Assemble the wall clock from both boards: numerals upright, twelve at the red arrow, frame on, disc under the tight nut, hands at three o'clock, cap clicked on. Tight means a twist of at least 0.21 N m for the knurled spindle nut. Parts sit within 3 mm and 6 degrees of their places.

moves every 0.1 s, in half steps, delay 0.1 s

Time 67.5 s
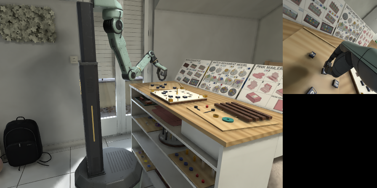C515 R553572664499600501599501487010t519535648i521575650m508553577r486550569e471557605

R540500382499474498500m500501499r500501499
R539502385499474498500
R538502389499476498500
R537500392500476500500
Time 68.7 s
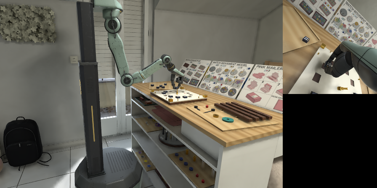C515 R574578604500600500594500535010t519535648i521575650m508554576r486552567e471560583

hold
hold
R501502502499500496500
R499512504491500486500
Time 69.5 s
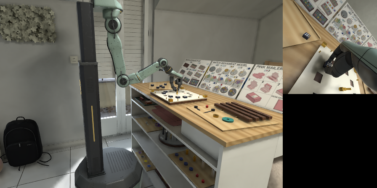C515 R574582604512599493593491535010t519535648i521575650m508554576r486552567e462561583

R500504500505500509500t502510498i502491498
R502504499506500513500t500503499i500497499
R504506499507500515500t500499500i500500499
R504504499506500511500i499500500
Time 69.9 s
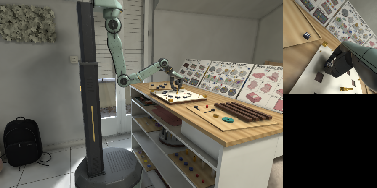C515 R574583604505600496594497534011t519535648i521576650m508554576r486552567e467561583

R503504497502500506500t500499500i500501500
Rt500499500
Rt500497500i499503500
R500504500t501493500i499509500m500498503r500499503
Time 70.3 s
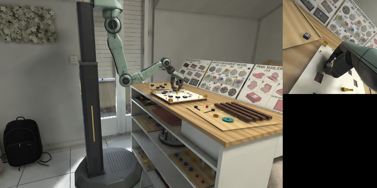C515 R574583604501600498594500535014t519532649i521576650m508554576r486552567e468560583

Ri499511500m500499504r500499506
R500504500t501494500i499511500m500499509r500499506
Rt500496500m500499509r500499507
R500492500501500502500i499505500m500500507r500499506
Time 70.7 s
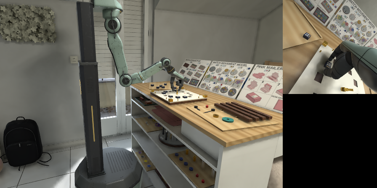C515 R574583604501600498594500535024t520526648i520586650m508552583r486550574e468560583

R500474500503500501500t500501500i500499500m499500505r500498505
R503462510504488501500t500506500i500496500m499500502r500499502
R502464527503470501500t500511499i501491499m500500498r500500498
R504474547501446502500t500501500i500500501m500500501r500500501
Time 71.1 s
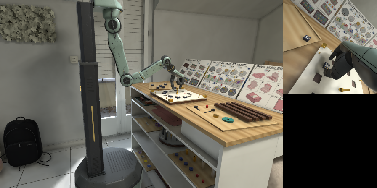C515 R574578606500600500591500541021t520529648i520586650m508552589r486548579e473559583

R507484567501424502500t500499500i500501500r500500501
R510492577500412500500t500496501i500501501
R509496581502406499500i500499500
R507498582503406501500m500501500
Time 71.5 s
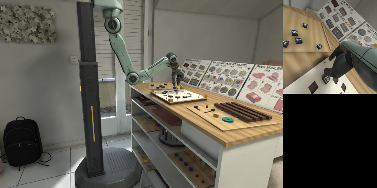C515 R576575620500600499554501584021t520529649i520585650m508552590r486548579e489554585

R508500579503410501500
R507502575503416501500
R507504569500422500500
R505508563500430500500
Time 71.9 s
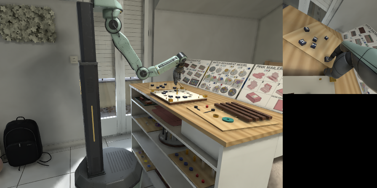C515 R577575637500600500490500600021t519528649i520585650m508553589r486548579e507542593

R504514547503448501500
R503520529503468501500
R500516513500484500500
R499510503
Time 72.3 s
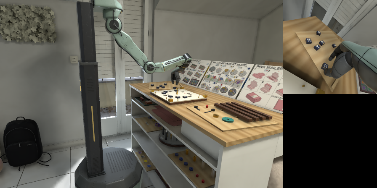C515 R578579646499600500456500590021t519528649i520585650m508553589r486548579e515535599

R500506500
hold
hold
hold
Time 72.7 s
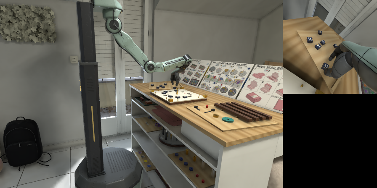C515 R578580646500600500456500590021t519528649i520585650m508553589r486548579e514535599

R502516499
R503530501502502499500t500503500i500498500
R503532501t500506500i500495500
R502524499i501491500
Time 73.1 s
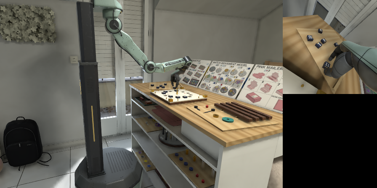C515 R578585647500600501457499590018t520531649i520583650m508553589r486548579e514536599

R500514500t500505500i500495500
Rt500505500i500494500
Rt500500499i500498500
R500500500t500504499i501494499m500500499r500500499
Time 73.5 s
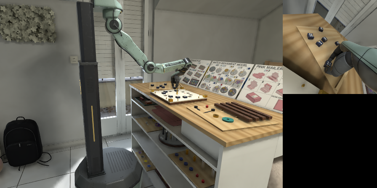C515 R578586647500600501457499590011t520535649i520577651m508553589r486548579e514536599

Rt501509497i502490497m500500496r500500497
Rt501513497i502488496r500500496
R500496500m500500496
R500480500t501513497i501488497m500500496r500500497
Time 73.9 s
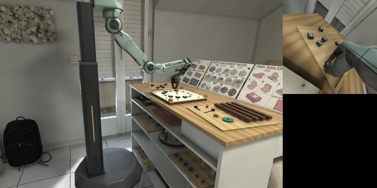C515 R578586647500600501457499590009t520535648i521575650m508553585r486549576e514536599

R501462496500504500500m500500496r500500497
R503454478500522500500m500500496r500500497
R506458458498542501500m500500496r500501497
R509466436500560500500
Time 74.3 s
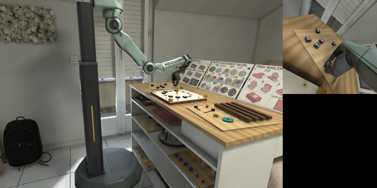C515 R579577642500600500472500596009t519536649i521576650m508553580r486549572e511539595

R513472422500574500500m500500497r500501497
R513484414501586502500
R513494410501592502500m500501497r500501497
R514502405500594500500
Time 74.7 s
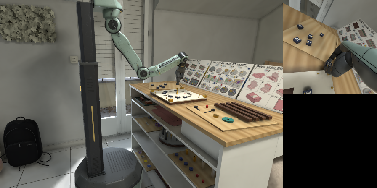C515 R582573624500600501533499594009t519536649i521576650m508553577r486550569e498549586

R516504405498594501500
R515508409498590501500
R513510416497584499500
R510516434497564499500
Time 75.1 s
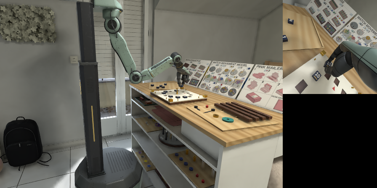C515 R585574604499600501585500553010t519536649i521576650m508554575r486551567e486555582

R508522458497540499500
R504522480497520499500
R500516494497508499500
R500508500
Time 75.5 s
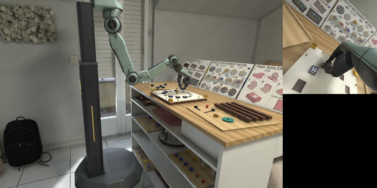C515 R586578598500600501594500535010t519536649i521576650m508554575r486551567e482557581

R501504502
hold
hold
R496512501494502487500
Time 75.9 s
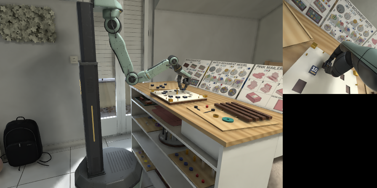C515 R587579598500600500594500535010t519536649i521576650m508554575r486551567e481557582

R495520504488502476500
R493518504490502482500
R497510503
R501506502501500502500
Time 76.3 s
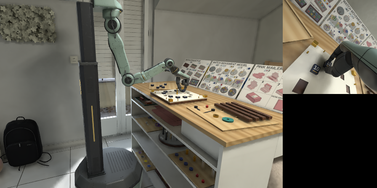C515 R586582599512599494594491534010t519536649i521576650m508554575r486551567e473559582

R500504500504500507500t501509498i501491497r500501500
R501504497506500513500t500503499i500497499
R503504497507500515500t500499500i500501500r500499500
R504504499506500511500r500499500
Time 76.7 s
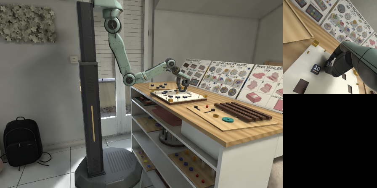C515 R586583599504600498594497534011t519535648i521577650m508554575r486551567e477558582

R504506499t500499500
R502506499501500502500t501499500i500501500
Rt500497500i499503500
Rt500493500i499508500m500498503r500499503
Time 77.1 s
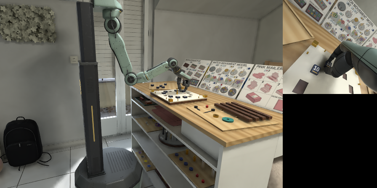C515 R587583599501600499594499534013t519534648i521577650m508554575r486550567e479557582

Rt500491500i498510500m500499505r500499506
Rt501491500i499510500m500499509r500498507
Rm500499509r500499507
R497500499m500500504r500500506
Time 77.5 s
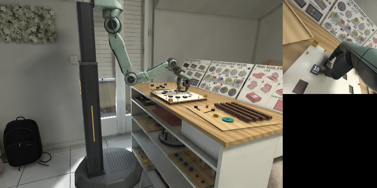C515 R587583599501600499594499533025t520526648i519587650m508552585r487548575e479557582

R497488499t500500501m500501505e497484499
R500472500t500507500i501495500m500501503e498468501
R500468500t500512499i501489499m500500499r500500497e500464500
R500478500t500501500i499500500m500500501r500500501e500476500
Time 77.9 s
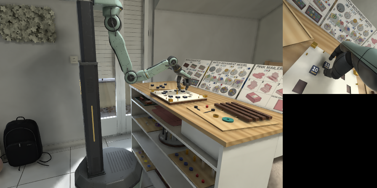C515 R586578599501600499594499534018t520530648i520583650m508552588r486549578e479552582

R500492500t499498500i499501500
hold
hold
hold
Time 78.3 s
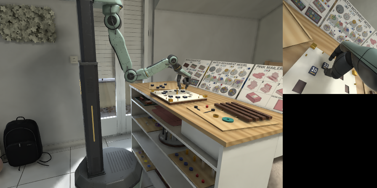C515 R587578599501600499594499534021t519529648i520585650m508552589r486549580e479551582

R500480500
R497462503503500501500
R488464514503504501500
R473478527501510502500
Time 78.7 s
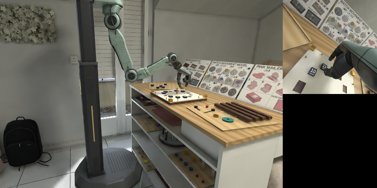C515 R585572600501600500595499532021t519529648i520585650m508552589r486549580e480551582

R451492551501518502500
R433502572501522502500
R425506581500526500500
R422508584500528500500
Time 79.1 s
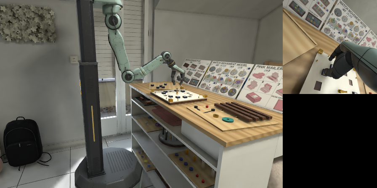C515 R572571614500600500599500516021t519529648i520585650m508552589r486549580e469554586

R422508584500526500500
R425506581501526502500
R426506578501526502500
R428506577501526502500
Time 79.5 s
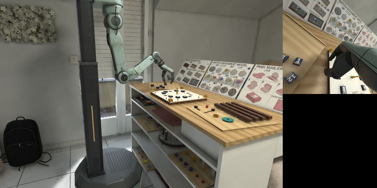C515 R555573632501600500600499495021t519529648i520585650m508552589r486549580e459555588

R428512577501524502500
R429518575501524502500
R445524557499518503500
R467526536501512504500
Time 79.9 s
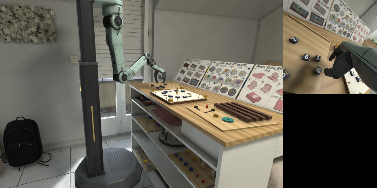C515 R540576647502600500598498478021t519529648i520585650m508552589r486549580e457555591

R486524517
R497514505
R500508500
R500504500
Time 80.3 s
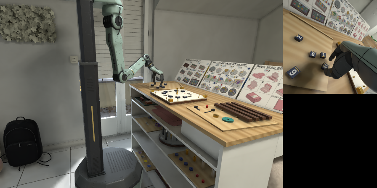C515 R539580649500600501597500476021t519529648i520585650m508552589r486549580e456555591

hold
hold
hold
R498516501498504501500
R498530501498506501500t500501500i500499500
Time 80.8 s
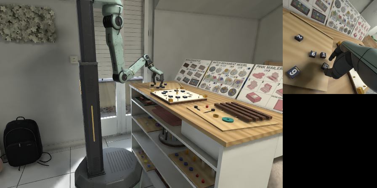C515 R538581649500600500597500475021t519529648i520585650m508552589r486549580e456555591

R498530501t500504500i500496500
R500522500t500508500i501492500
R500514500t500509500i501490500
R499506498t500502500i500497500r500500499
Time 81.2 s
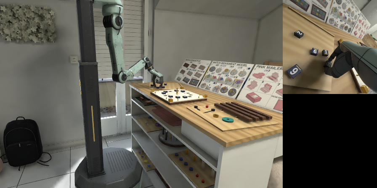C515 R538586649500600500596500473011t519535648i520578650m508552589r486549580e456555590

Rt501506498i501494498m500500497r500500497
Rt501511497i501490497m500500496r500500496
hold
Rt501511497i501490497m500500496r500500497
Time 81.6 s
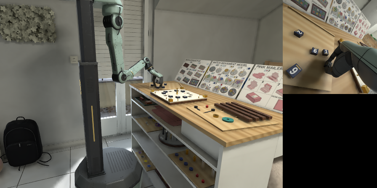C515 R538586649500600500596500473009t519536648i521577650m508553586r486549576e455555590

R500496500i502489497m500500496r500500497
R500480500m500500496r500500497
R503462497500498500500m500500496r500501497
R516452484500484500500
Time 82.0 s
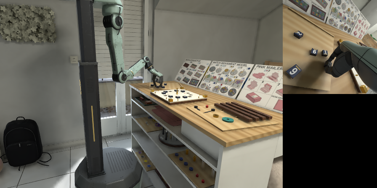C515 R538582649500600500597500474009t519537648i521577650m508553581r486549572e456555591

R530452468500468500500m500500496r500501497
R540462456500456500500
R545474450500450500500m500501497r500501497
R548480447500448500500
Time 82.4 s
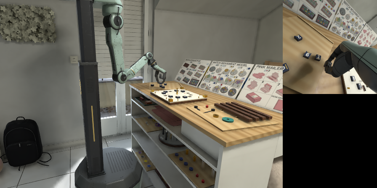C515 R547574640499600500600501505009t519537648i521577650m509553576r486550569e456555588

R548488447500446500500
R547496449501446497500
R547498449501448497500
R548500447500446500500
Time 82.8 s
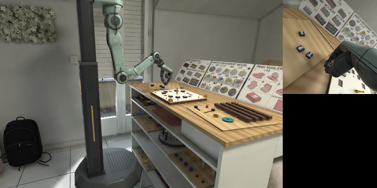C515 R557572629500600500590500544009t519537648i521577650m509554576r486551568e461555586

R549500444500444500500
R551500444500444500500
R553500443500442500500
R556500440500438500500
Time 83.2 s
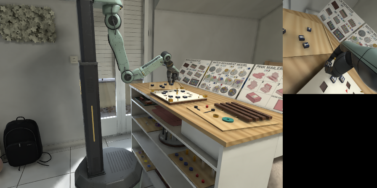C515 R568572617499600500562500578009t519537648i521577650m509554576r486551568e476552583

R559500435500434500500
R556498438500438500500
R551498444500444500500
R549500449499446498500
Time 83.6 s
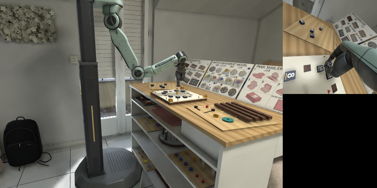C515 R581572603500600500520500598009t519537648i521577650m509554576r486551568e498542577

R544502453497452499500
R539506458498458501500
R536508461500460500500
R535508464500462500500
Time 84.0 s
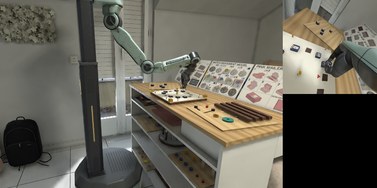C515 R590574593500600501485499599009t519537648i521577650m509554576r486551568e515530573

R530512468497466499500
R525520473497472499500
R515520483499484498500
R506512494499494498500
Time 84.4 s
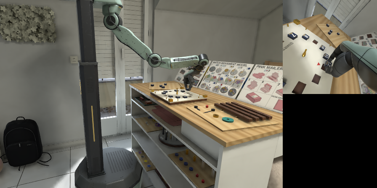C515 R595578588500600501465499594009t519537648i521577650m509554576r486551568e525519571

R499506498
R498504501t502511498r500501499
hold
hold
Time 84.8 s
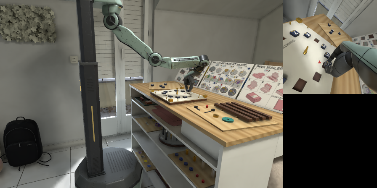C515 R595579587500600500465500594009t520537648i521577650m509554576r486552567e525520571

hold
R500502500502500499500
R497510499513500494500
R496518495524502488500
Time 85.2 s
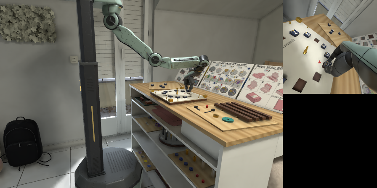C515 R595580588502600504465497594009t520537648i521577650m509554576r486552567e524520570

R496516495518502492500
R497510497
R500506500498498501500
R500504500493500504500t501508498i501492498
